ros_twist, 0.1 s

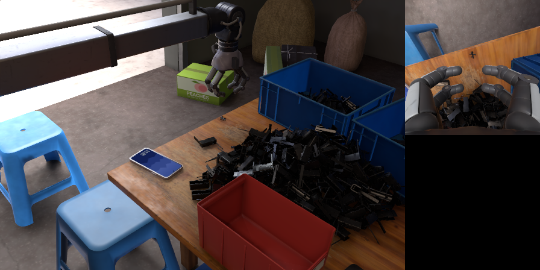R 138 986 606, 0 0 -100, 25 97 0, 32, tips 18 -24 131, 18 24 130, -18 24 131, -18 -24 131. Camera 910 156 1185, -61 57 -55, 68 73 0

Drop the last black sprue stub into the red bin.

twist: {linear: {x: 0.000, y: -0.001, z: -0.089}, angular: {x: 0.00, y: 0.00, z: 0.00}}
gripper: {position: 0.032}
thumb: {thumb_x: 0.000, thumb_y: 0.000, thumb_z: 0.000}
index: {index_x: 0.000, index_y: 0.000, index_z: 0.000}
middle: {middle_x: 0.000, middle_y: 0.000, middle_z: 0.000}
ring: {ring_x: 0.000, ring_y: 0.000, ring_z: 0.000}
